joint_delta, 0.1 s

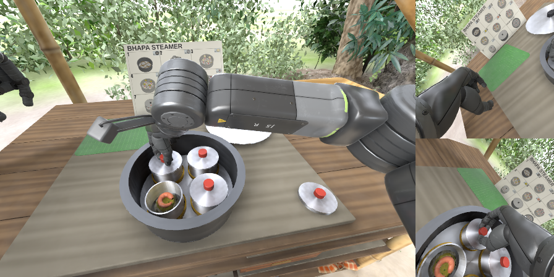R joints 117 7 -82 98 -105 76 -122, 463 133 97, 1 1 -100, 79 61 1, 14, tips 15 31 123, 24 60 125, 6 59 124, -10 43 56, -22 42 51. L joints 153 74 -96 103 96 -97 30, 436 387 244, 0 0 -100, -100 0 0, 23, tips 15 -21 125, 15 -74 125, 6 -43 74, -10 -40 66, -21 -39 59. Torso joints 155. Base. Camera 187 7 383, 78 6 -63, 6 -100 -1

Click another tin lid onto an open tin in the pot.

R505497501496509506494486t502521493i498489496m500492497r500500501l501500500 L503498502498501497500501t500500500i500500500m500500499r500500500l501500499 T499 B500500500
